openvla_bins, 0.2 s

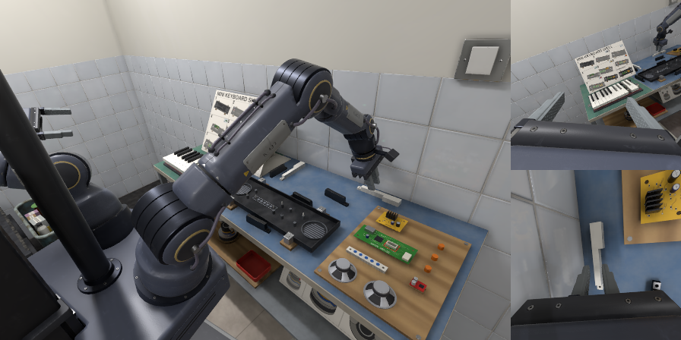R 384 44 849, 43 73 53, -66 66 -36, 21. L -638 -163 889, 86 -14 49, 43 72 -55, 110. Base. Camera 546, -10 -86 -51

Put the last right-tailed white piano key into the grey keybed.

130 130 131 128 128 128 48 128 128 128 128 128 128 255 128 128 128
